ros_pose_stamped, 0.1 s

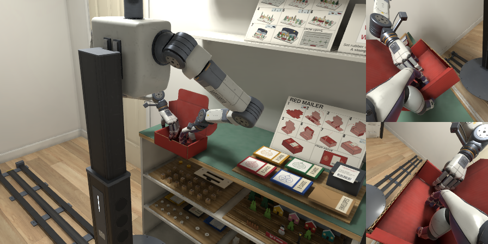R 353 -38 877, 1 0 -100, 4 100 0, 62, tips 15 9 125, 21 85 125, 4 86 126, -12 86 122, -28 88 109. L 352 110 891, 0 0 -100, 7 100 0, 35, tips 15 -25 124, 21 -74 125, 4 -77 125, -12 -71 122, -27 -73 109. Base. Camera -675 -896 1590, 69 60 -40, 67 -74 4
right_pose: {position: {x: 0.3525, y: -0.0377, z: 0.8774}, orientation: {x: 0.020, y: 1.000, z: 0.002, w: 0.005}}
right_gripper: {position: 0.0618}
right_thumb: {thumb_x: 0.0151, thumb_y: 0.0086, thumb_z: 0.1248}
right_index: {index_x: 0.0210, index_y: 0.0850, index_z: 0.1252}
right_middle: {middle_x: 0.0042, middle_y: 0.0857, middle_z: 0.1255}
right_ring: {ring_x: -0.0123, ring_y: 0.0864, ring_z: 0.1216}
right_little: {little_x: -0.0278, little_y: 0.0884, little_z: 0.1094}
left_pose: {position: {x: 0.3519, y: 0.1105, z: 0.8911}, orientation: {x: -0.033, y: -0.999, z: 0.002, w: 0.002}}
left_gripper: {position: 0.0348}
left_thumb: {thumb_x: 0.0155, thumb_y: -0.0255, thumb_z: 0.1237}
left_index: {index_x: 0.0210, index_y: -0.0738, index_z: 0.1253}
left_middle: {middle_x: 0.0040, middle_y: -0.0767, middle_z: 0.1252}
left_ring: {ring_x: -0.0124, ring_y: -0.0708, ring_z: 0.1219}
left_little: {little_x: -0.0271, little_y: -0.0730, little_z: 0.1094}
base: {forward: 0.0000, left: 0.0000, turn_left: 0.000}

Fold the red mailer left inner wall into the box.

right_pose: {position: {x: 0.3508, y: -0.0407, z: 0.8632}, orientation: {x: 0.020, y: 1.000, z: -0.001, w: 0.001}}
right_gripper: {position: 0.0472}
right_thumb: {thumb_x: 0.0160, thumb_y: 0.0174, thumb_z: 0.1249}
right_index: {index_x: 0.0210, index_y: 0.0852, index_z: 0.1250}
right_middle: {middle_x: 0.0039, middle_y: 0.0867, middle_z: 0.1270}
right_ring: {ring_x: -0.0123, ring_y: 0.0863, ring_z: 0.1216}
right_little: {little_x: -0.0279, little_y: 0.0883, little_z: 0.1094}
left_pose: {position: {x: 0.3540, y: 0.1139, z: 0.8896}, orientation: {x: -0.030, y: -1.000, z: 0.000, w: 0.001}}
left_gripper: {position: 0.0288}
left_thumb: {thumb_x: 0.0155, thumb_y: -0.0285, thumb_z: 0.1234}
left_index: {index_x: 0.0211, index_y: -0.0692, index_z: 0.1253}
left_middle: {middle_x: 0.0040, middle_y: -0.0746, middle_z: 0.1252}
left_ring: {ring_x: -0.0124, ring_y: -0.0690, ring_z: 0.1214}
left_little: {little_x: -0.0273, little_y: -0.0719, little_z: 0.1094}
base: {forward: 0.0000, left: 0.0001, turn_left: 0.000}
